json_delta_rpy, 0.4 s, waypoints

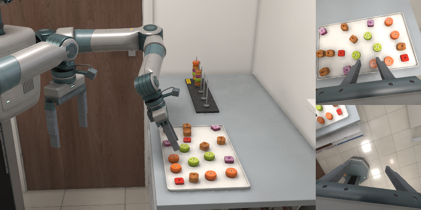R 486 -192 1075, 0 0 -100, 0 -100 0, 128. L 674 182 891, 35 19 -92, 46 -89 -1, 56. Base. Camera 1161 -1058 1644, -37 83 -41, 91 41 0

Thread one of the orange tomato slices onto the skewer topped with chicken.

{"right": {"position": {"x": -0.3, "y": 0.0, "z": -0.1}}, "left": {"position": {"x": 4.3, "y": -22.7, "z": -9.5}, "rotation": {"roll": -0.2, "pitch": -0.2, "yaw": -0.1}}}
